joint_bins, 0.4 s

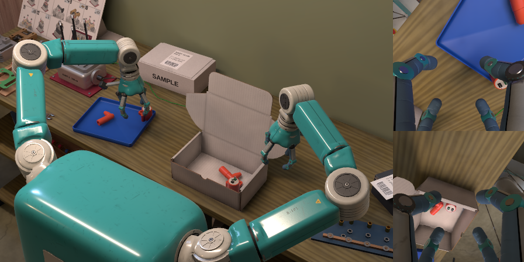R joints 100 64 -70 96 113 -92 -98, 475 -205 202, -1 17 -99, -91 41 8, 60, tips 0 -37 123, 37 0 123, 0 37 123, -37 0 123. L joints 111 72 -105 93 114 -78 -52, 504 327 126, 0 -2 -100, -2 100 -2, 71, tips 0 43 123, 42 0 123, 0 -42 124, -43 0 123. Torso joints 327. Base. Camera -624 -695 1296, 63 43 -64, 56 -83 -1

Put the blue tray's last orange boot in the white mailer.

129 128 128 128 128 127 128 120 128 128 128 128 128 128 128 128 128 128 128 128 117 142 123 96 128 124 126 145 128 128 128 128 128 128 128 128 128 128 128 128 127 128 128 128
